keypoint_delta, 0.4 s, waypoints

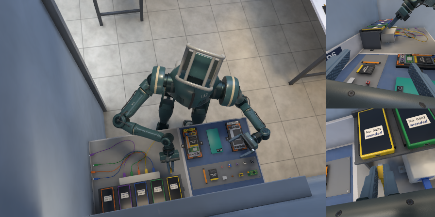R 121 1528 148, 13 66 -74, -99 1 -17, 11. L 523 1515 276, -90 7 -44, -39 35 85, 110. Base. Camera 2515, 5 94 33, 100 -5 0

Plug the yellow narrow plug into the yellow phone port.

R504498484489501498512500502 L500500500 B500500501
